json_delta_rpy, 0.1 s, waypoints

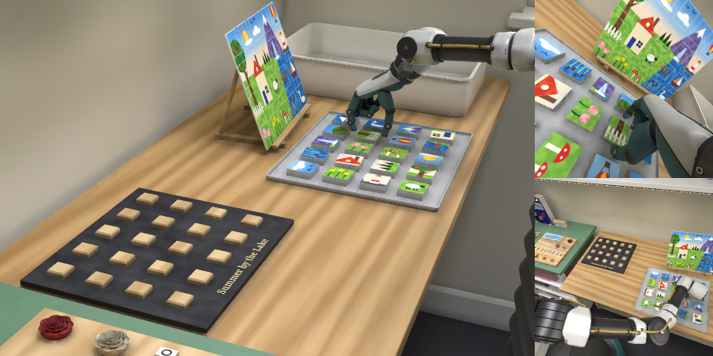R 415 -665 35, 0 0 -100, 97 -23 0, 35, tips 15 12 124, 15 82 125, 6 43 74, -10 40 66, -21 39 60. Base. Camera 349 1041 686, 15 -90 -42, -98 -18 3

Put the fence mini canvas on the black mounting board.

{"arm": {"position": {"x": 0.0, "y": 0.2, "z": -13.3}, "rotation": {"roll": 0.3, "pitch": 0.2, "yaw": -0.3}, "grip": 0.29, "thumb": {"thumb_x": 0.0, "thumb_y": 6.0, "thumb_z": 0.0}, "index": {"index_x": 0.0, "index_y": -5.0, "index_z": 0.0}, "middle": {"middle_x": -0.6, "middle_y": 0.0, "middle_z": -0.1}, "ring": {"ring_x": 0.0, "ring_y": 0.0, "ring_z": 0.2}, "little": {"little_x": 0.3, "little_y": 0.0, "little_z": 0.3}}, "base": {"forward": -0.3, "left": 0.6, "turn_left": 0.0}}
